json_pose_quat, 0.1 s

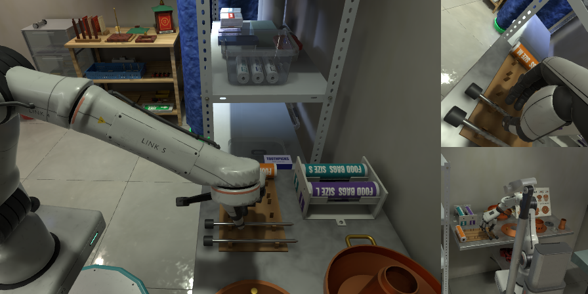R 611 153 51, 16 2 -99, -13 99 0, 22, tips 21 45 177, 34 88 178, 9 88 178, -14 57 94, -30 55 85. Base. Camera 640 -356 653, -12 80 -59, 99 14 -1
{"arm": {"position": [0.611, 0.153, 0.051], "rotation": [0.081, -0.064, 0.995, 0.007], "gripper": 0.022, "thumb": [0.021, 0.045, 0.177], "index": [0.034, 0.088, 0.178], "middle": [0.009, 0.088, 0.178], "ring": [-0.014, 0.057, 0.094], "little": [-0.030, 0.055, 0.085]}, "base": [0.000, 0.000, 0.000]}

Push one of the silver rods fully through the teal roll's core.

{"arm": {"position": [0.614, 0.153, 0.035], "rotation": [0.084, -0.064, 0.994, 0.007], "thumb": [0.021, 0.044, 0.177]}}
